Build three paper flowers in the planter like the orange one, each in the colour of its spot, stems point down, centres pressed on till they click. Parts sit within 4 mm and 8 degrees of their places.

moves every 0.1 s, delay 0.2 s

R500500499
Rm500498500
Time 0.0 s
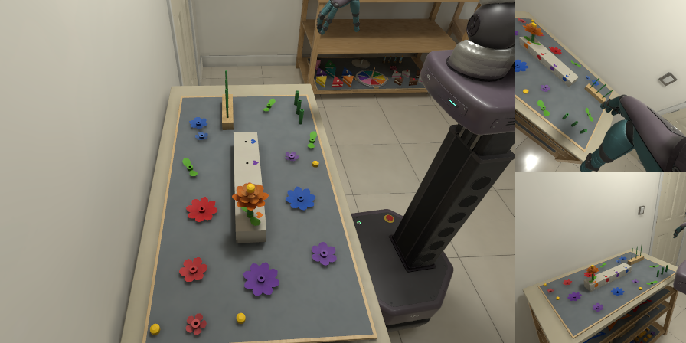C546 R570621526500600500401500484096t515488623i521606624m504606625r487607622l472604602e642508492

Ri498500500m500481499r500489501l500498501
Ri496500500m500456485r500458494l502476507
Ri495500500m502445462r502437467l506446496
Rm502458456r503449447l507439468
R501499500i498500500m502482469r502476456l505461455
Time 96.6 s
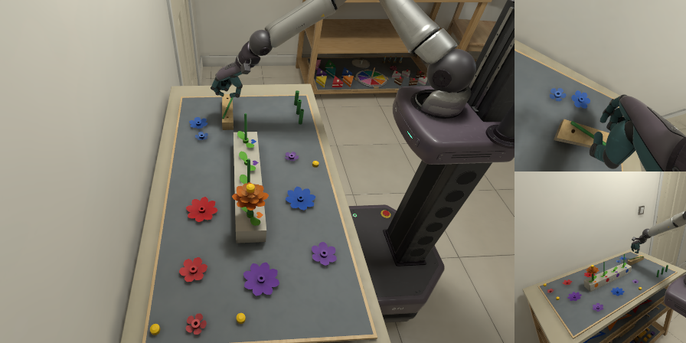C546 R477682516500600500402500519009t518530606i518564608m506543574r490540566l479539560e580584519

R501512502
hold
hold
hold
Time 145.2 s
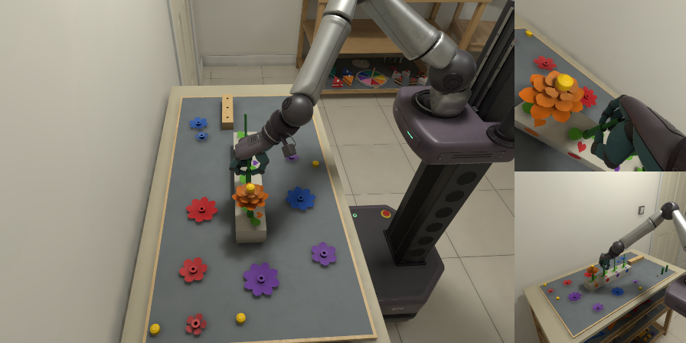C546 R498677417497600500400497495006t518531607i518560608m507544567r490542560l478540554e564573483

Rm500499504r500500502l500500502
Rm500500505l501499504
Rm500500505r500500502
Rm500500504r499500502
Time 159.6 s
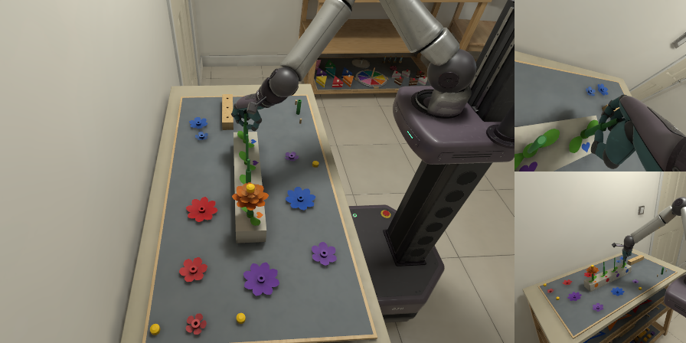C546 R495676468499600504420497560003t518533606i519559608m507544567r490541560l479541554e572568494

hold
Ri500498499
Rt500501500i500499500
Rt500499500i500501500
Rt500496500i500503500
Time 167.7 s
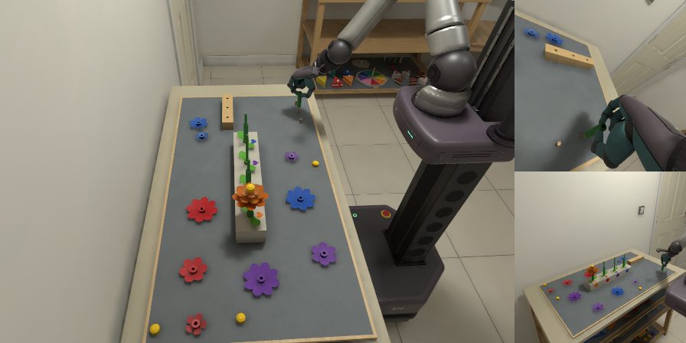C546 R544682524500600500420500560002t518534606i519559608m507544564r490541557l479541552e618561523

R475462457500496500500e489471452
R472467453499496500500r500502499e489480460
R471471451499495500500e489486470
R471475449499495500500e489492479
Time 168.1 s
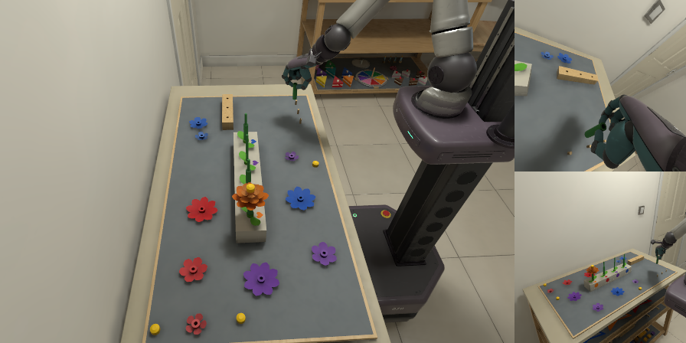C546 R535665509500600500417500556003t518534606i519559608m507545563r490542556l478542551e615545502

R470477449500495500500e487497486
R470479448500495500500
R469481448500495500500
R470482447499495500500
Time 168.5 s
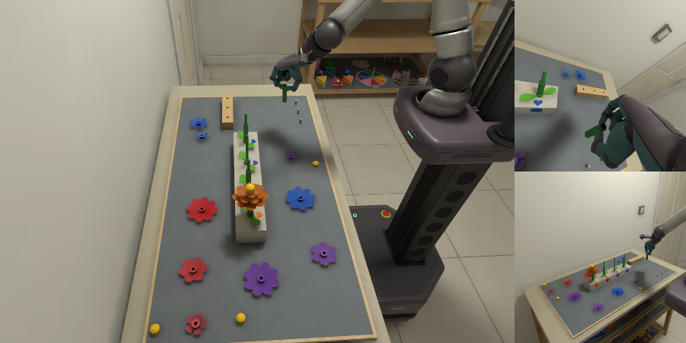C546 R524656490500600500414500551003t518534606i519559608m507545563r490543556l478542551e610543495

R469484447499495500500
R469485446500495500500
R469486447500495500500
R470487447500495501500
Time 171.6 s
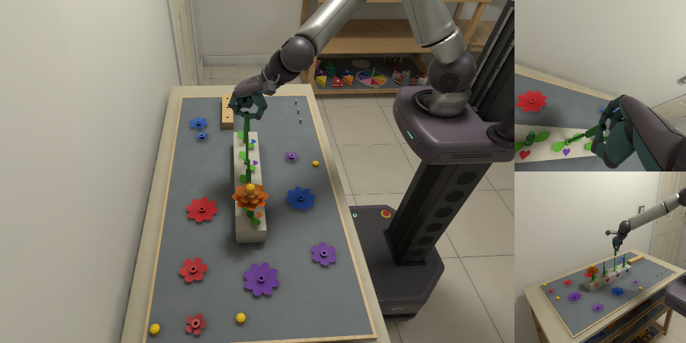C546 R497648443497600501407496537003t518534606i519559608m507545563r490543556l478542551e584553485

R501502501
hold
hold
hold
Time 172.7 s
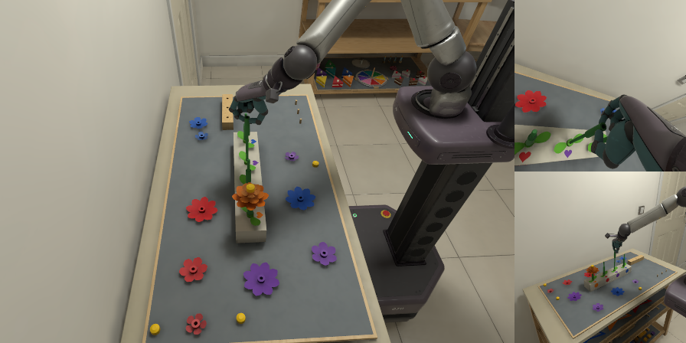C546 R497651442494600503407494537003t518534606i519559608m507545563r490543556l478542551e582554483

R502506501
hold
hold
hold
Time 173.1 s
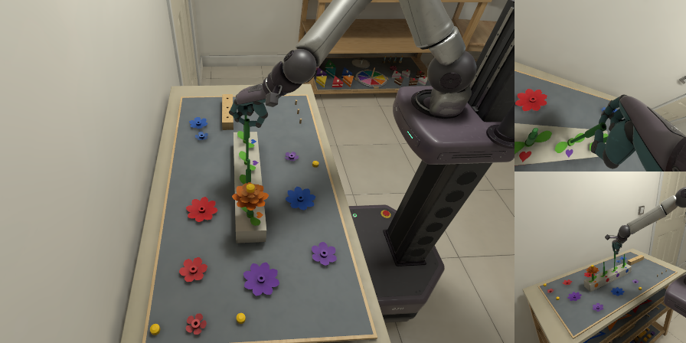C546 R497654442494600503407494537003t518534606i519559608m507545563r490543556l478542551e581554483

R500504500
R500511500
R499523500
R499533501e481518501
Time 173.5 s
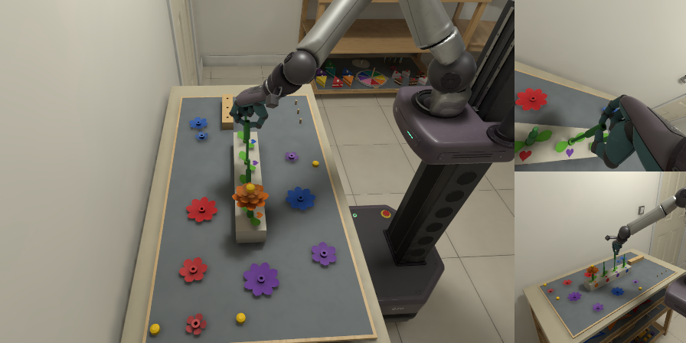C546 R497656442494600503407494537003t518534606i519559608m507545563r490543556l478542551e580555483

R500539501e478522501
R501539501
R501533500
R501526500
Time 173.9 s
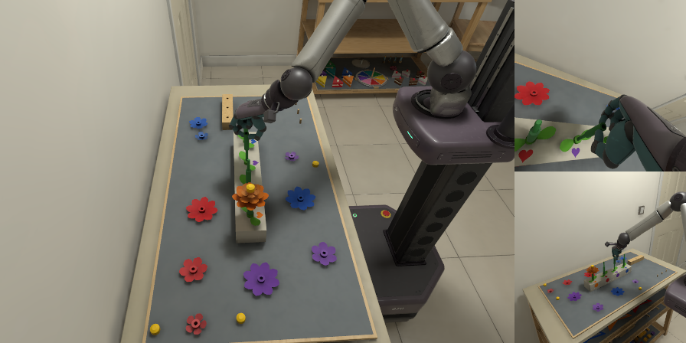C546 R496669443495600503407494537003t518534606i519559608m507545563r490543556l478542551e573562483

R501517501
R501510501
hold
hold
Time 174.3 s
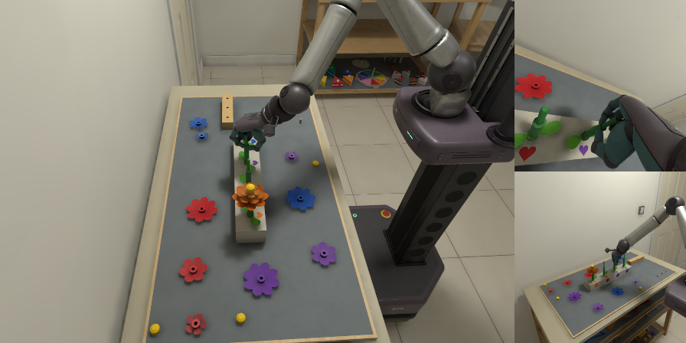C546 R496676443494600503407494537003t518534606i519559608m507545563r490543556l478542551e569566483

hold
Rt500503499i500496498
Rt500501500i500499500
Rt500499500i500501500
Rt500497500i500503500
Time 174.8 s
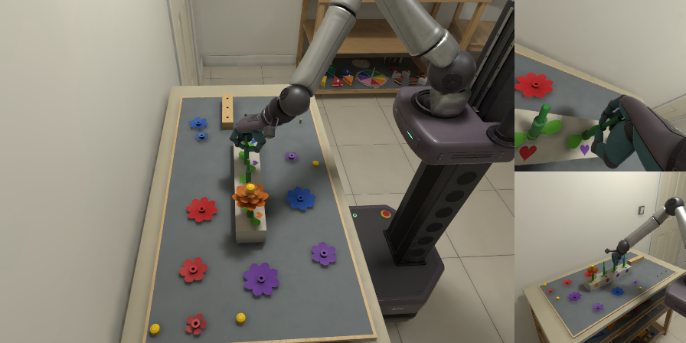C546 R496677442494600503407494537003t518534606i519559608m507545563r490543556l478542551e569566483

Rt500495500i500505500
Rt498484500i498518499m500499505r500498504l500500503
Rt498484503i498518501m500498507r500499504l500499503
Rt498487502i498513501m500498507r500498507l501498506
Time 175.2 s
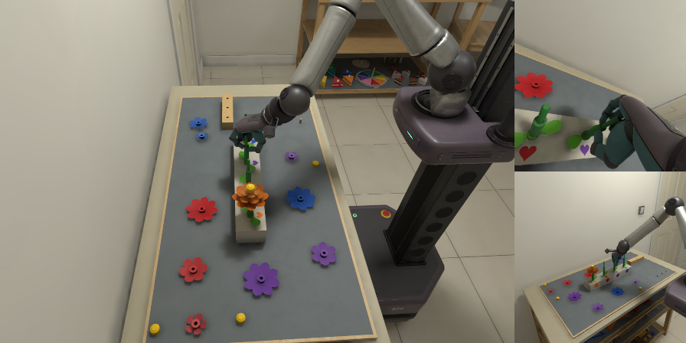C546 R496677442494600503407494537007t518531606i518562608m507545563r490543556l478542551e569566483

Rt499495501m499500506l500499504
Ri499501500m499501504r500500504l500500503
Rm500501503r500500502l500500502
Rr500500502
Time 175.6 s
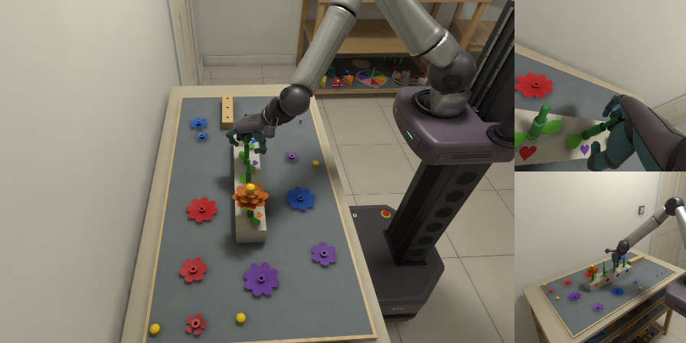C546 R496677442494600503407494537031t516514609i516579609m507542571r490541562l479540556e569566483

R501498500m500500501
R501495500r500500502l500500501
R501490500
R501481501
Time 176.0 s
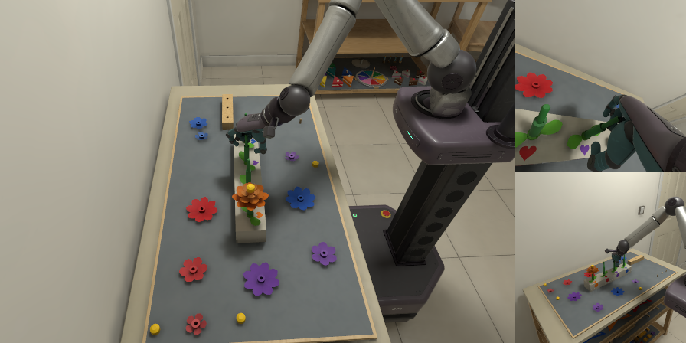C546 R496676442494600503407494537032t516515608i516579609m506543574r490541565l478540558e569566483

R501472501l501499501
R501459500
R502450500500499500500
R505442498500495500500e531473507
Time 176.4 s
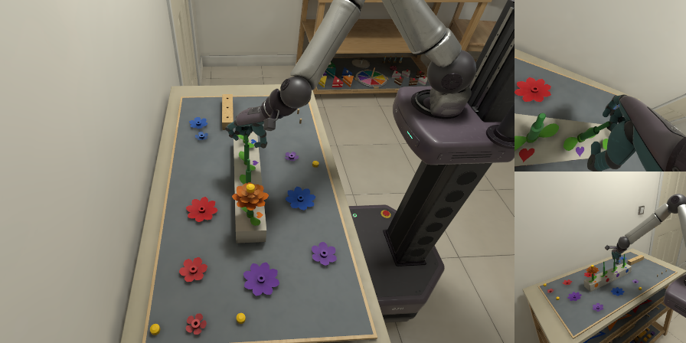C546 R496667442494600503407494537032t516515608i516579609m506543574r490541566l479539560e574561483

R510440496500491499500e536473510
R515442493499485498500
R518447490499481498500
R519453488499479498500
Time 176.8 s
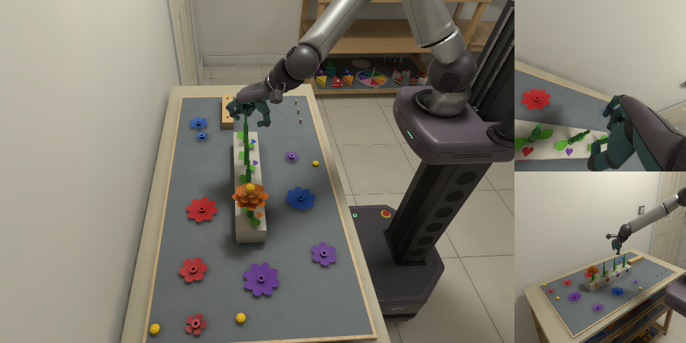C546 R499646441495600502404495527032t516515608i516579609m506543574r490541566l479539560e587551486

R520458488500478498500
R519463488500478498500
R519467490500480498500
R516472491500482498500
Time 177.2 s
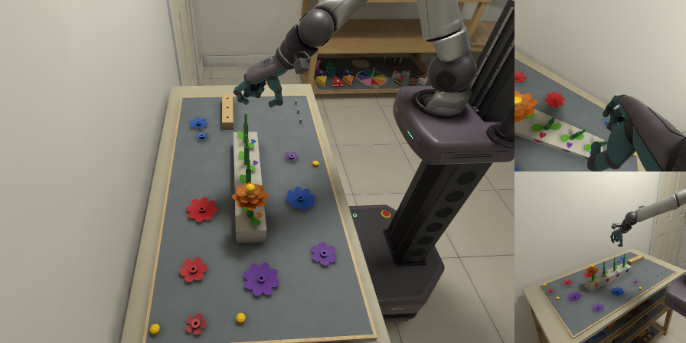C546 R505632437497600500400497504032t516515608i516579609m506543574r490541566l479539560e597546489

R514478492500485498500
R511484494500489499500
R508489496500492499500
R505494498
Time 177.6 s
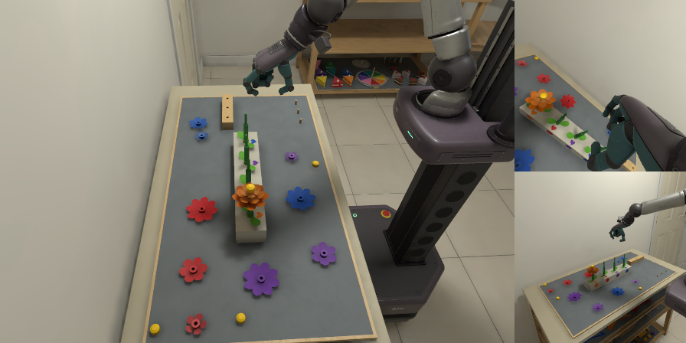C546 R511622433499600500402499481032t516515608i516579609m506543574r490541566l479539560e603546497

hold
hold
hold
R501499500
R499498499500500502500
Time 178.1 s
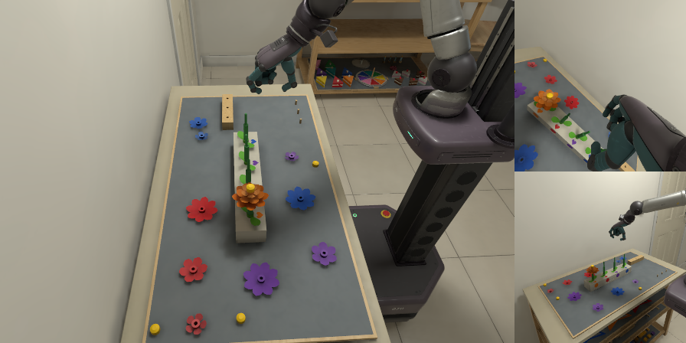C546 R512620432500600500402500478032t516515608i516579609m506543574r490541566l479539560e603547498

R497497497500500504500e499500500
R495497495500499506500e499501499
R493496493500499508500e498501498
R491494489500499510500e498499496
R491492485499498512500e497498495
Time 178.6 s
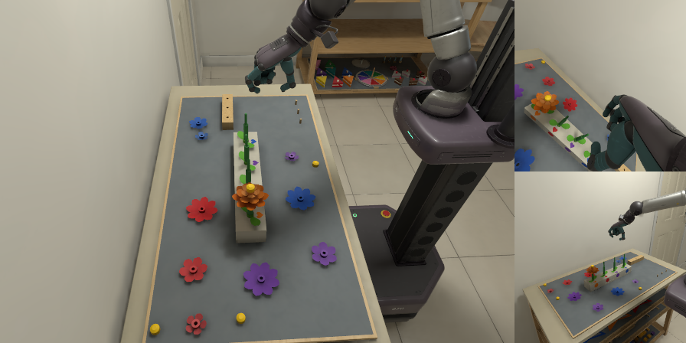C546 R510620431495600500403495477032t516515608i516579609m506543574r490541566l479539560e603547498

R491490480498497513500e497498495
R492489476497495514500e497499494
R494487471496493515500e496499493
R498486465496491515500e496498492
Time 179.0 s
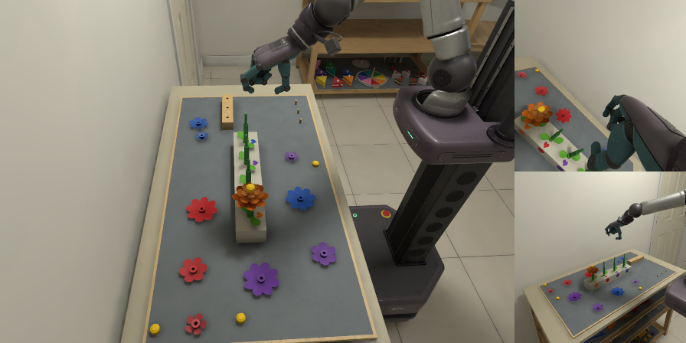C546 R506617425480598499405480475032t516515608i516579609m506543574r490541566l479539560e602547496

R503486460495488515500e496498492
R509488454494485514500e496498491
R515488451493482513500e497497491
R517483454492482511500e504493488
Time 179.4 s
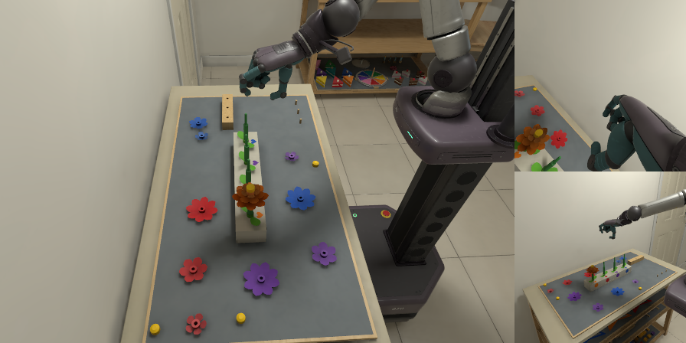C546 R504612412463592490414462465032t516515608i516579609m506543574r490541566l479539560e600546493

R519478461491483509500e512489485
R521478467492483505500e518486483
R522486475495484500500e518487483
R517496487497487495500e513491487
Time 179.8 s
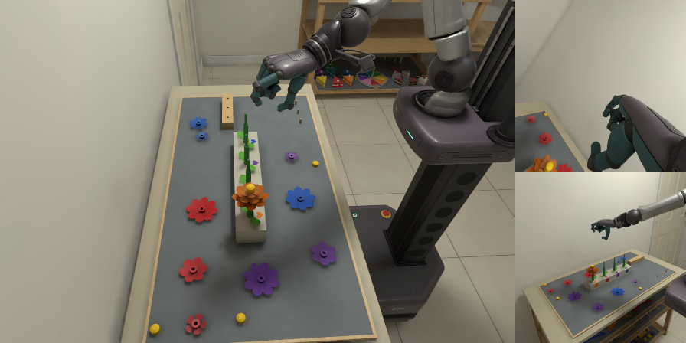C546 R510605395455585472430447453032t516515608i516579609m506543574r490541566l479539560e604542487

R509505500498492491500
R504511510500496487500e506497494
R502514517502499485500e505497493
R502518524505502484500e506496493
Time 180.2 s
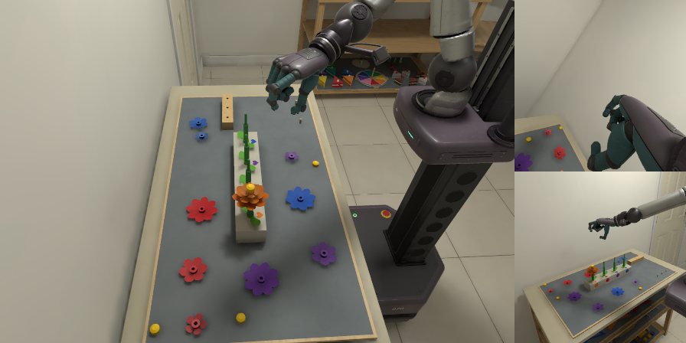C546 R515605390466586463434450444032t516515608i516579609m506543574r490541566l479539560e608540483

R501519530507505484500e506496494
R499519535509508485500e506497494
R497518539511511486500e506497493
R496516541511513487500e505497493
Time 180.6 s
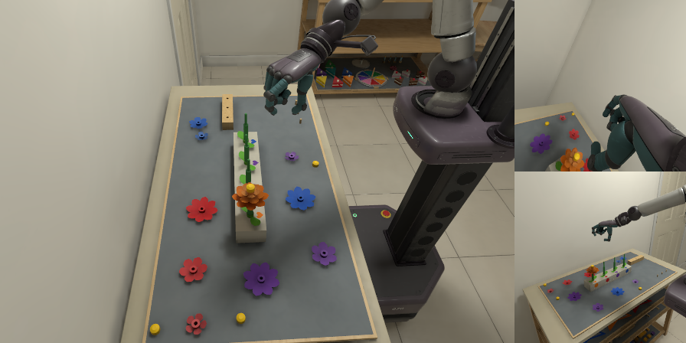C546 R516612399483594469424468444032t516515608i516579609m506543574r490541566l479539560e610539481

R495514542511515489500e505497494
R495511542511516491500e505497495
R495508540510515493500e504498495
R496505537509514495500e504498495
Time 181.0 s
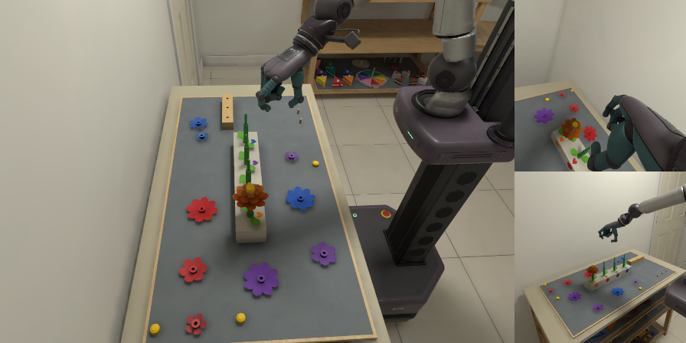C546 R515617412493598482413485452032t516515608i516579609m506543574r490541566l479539560e611538480

R496503533508513496500e503498496
R497501528507512497500e503499497
R498500521505509499500e502499498
R499500515503506499500
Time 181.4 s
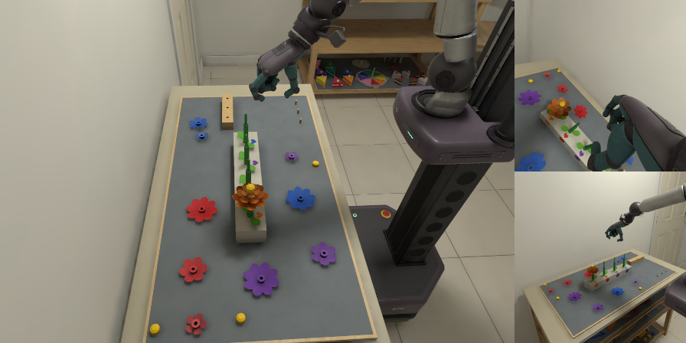C546 R513620427499600496405498470032t516515608i516579609m506543574r490541566l479539560e612537478

R500499509502503500500
hold
R501499501
hold
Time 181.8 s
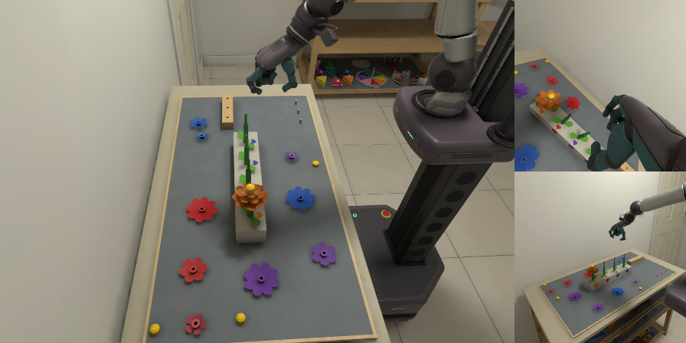C546 R512620432500600500403500477032t516515608i516579609m506543574r490541566l479539560e613537478

hold
R499502500500499500500
R495506498499497500500
R489513495498494500500
R483520492498491500500
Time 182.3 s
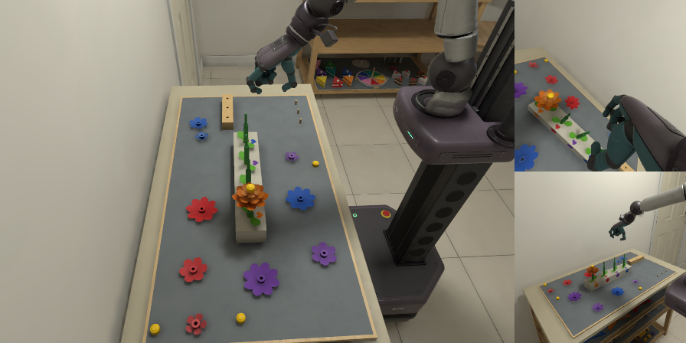C546 R512621432500600500403500476032t516515608i516579609m506543574r490541566l479539560e611537478

R476529488497487500500
R470537485496483500500
R466543482495481500500
R464546482495480500500
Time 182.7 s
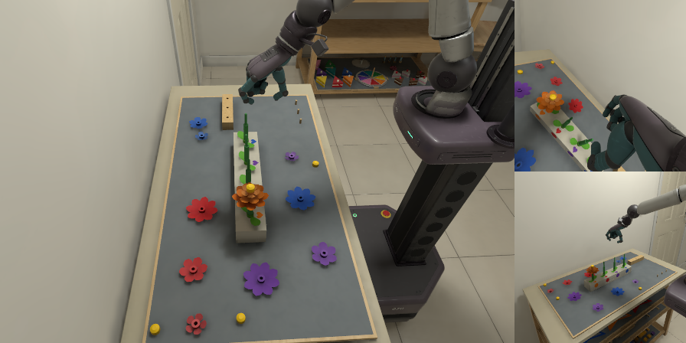C546 R506627429500600498406500467032t516515608i516579609m506543574r490541566l479539560e602542483

R464548481495480500500
R464549482495480500500
R465550482496481500500e445577515
R466551483496482500500e451580507
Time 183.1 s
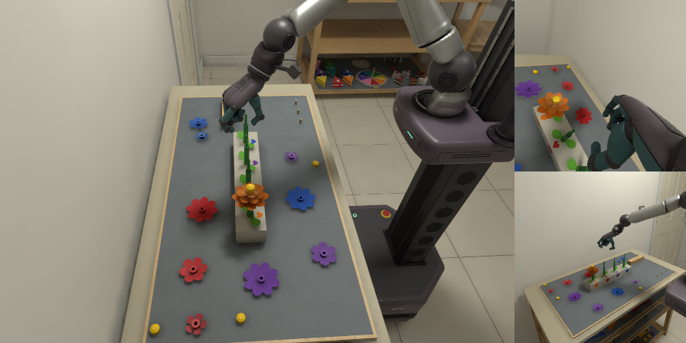C546 R493644422503600492417498444032t516515608i516579609m506543574r490541566l479539560e579560493

R467553483496482499500
R469554484496483499500
R471555485496484499500
R474556487497486499500
